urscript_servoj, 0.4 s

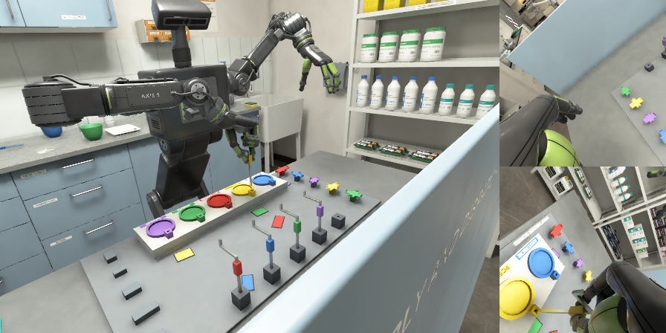R joints 100 48 -96 124 83 -46 -17, 426 -58 156, 41 0 -91, 0 100 0, 1, tips 15 34 124, 16 55 125, 7 45 63, -10 43 56, -22 42 51. L joints -7 129 28 123 104 -58 53, 414 258 300, 0 0 -100, -100 0 0, 96, tips 15 12 123, 21 -106 124, 4 -106 125, -13 -107 122, -28 -104 102. Torso joints 434. Base. Camera 961 -511 423, -70 59 -39, 66 75 -6
servoj([1.7457, 0.8370, -1.6723, 2.1597, 1.4493, -0.8014, -0.2966]) # right
rq_move(251) # right
set_thumb([0.015, 0.034, 0.124]) # right
set_index([0.016, 0.055, 0.125]) # right
set_middle([0.007, 0.045, 0.063]) # right
set_ring([-0.010, 0.043, 0.056]) # right
set_little([-0.022, 0.042, 0.051]) # right
servoj([-0.1197, 2.2544, 0.4953, 2.1387, 1.8082, -1.0062, 0.9178]) # left
rq_move(0) # left
set_thumb([0.015, 0.012, 0.123]) # left
set_index([0.021, -0.106, 0.124]) # left
set_middle([0.004, -0.106, 0.125]) # left
set_ring([-0.013, -0.107, 0.122]) # left
set_little([-0.028, -0.104, 0.102]) # left
set_torso([0.434])
set_base([0.000, 0.000, 0.0000])

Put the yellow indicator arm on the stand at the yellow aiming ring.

servoj([1.7268, 0.8300, -1.6825, 2.1540, 1.4242, -0.7954, -0.2799]) # right
rq_move(255) # right
set_thumb([0.017, 0.047, 0.120]) # right
set_index([0.018, 0.042, 0.120]) # right
set_ring([-0.010, 0.044, 0.055]) # right
set_little([-0.021, 0.041, 0.052]) # right
